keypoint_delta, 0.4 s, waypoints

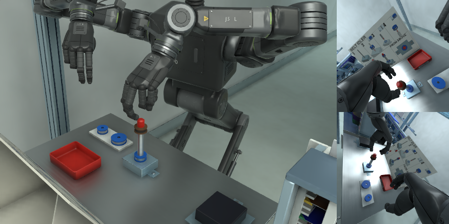R -198 402 897, 1 100 -5, 7 -5 -100, 48, tips 14 15 125, 24 78 125, 6 78 125, -10 40 66, -21 39 59. L -44 419 746, 0 100 0, 66 0 75, 37, tips 15 -21 124, 24 -74 125, 6 -73 125, -10 -40 66, -21 -39 60. Camera 588, 2 49 87, 100 -5 0

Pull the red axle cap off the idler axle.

R500500500500500505501499496t500500500i500500500m500500500r500500500l501500500 L501511501494499495503499505t500496500i500503500m500502500r500500500l501500500
